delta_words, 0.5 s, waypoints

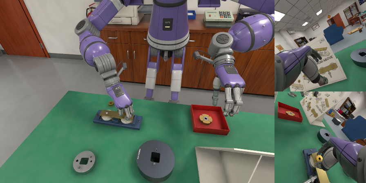R -70 473 416, -1 100 1, 54 1 -84, 19, tips 15 29 124, 24 64 126, 6 63 125, -10 41 58. L 259 362 334, -7 91 -41, -2 41 91, 66, tips 15 -6 124, 24 -87 126, 6 -87 125, -10 -40 66. Base. Camera 534, -3 65 76, 100 5 0

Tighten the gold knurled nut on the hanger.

R near 1 tipnear 1 cw 61 close 15t502515496i498491498m500494497r500501498 L right 0 tipaway 0 close 1t500500500i500500500m500501500r500500500 B500500500
